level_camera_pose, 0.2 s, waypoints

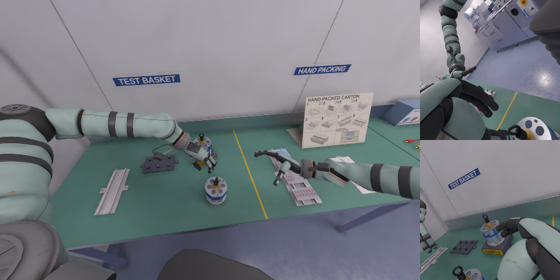R 184 417 293, -91 34 -23, -25 0 97, 81, tips 12 -24 95, 18 103 95, 3 104 97. L -27 420 296, 19 98 -5, -94 20 29, 28, tips 13 -19 105, 20 -59 105, 6 -59 105. Base. Camera 640, -1 69 73, 100 2 0
R546604323409534477475500597081t500500500i500500500m500500500 L493605324519598495406520529028t500500500i500500500m500500500 B500500500

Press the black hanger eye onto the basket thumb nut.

Rt499500499 L485599323519598495407520529028
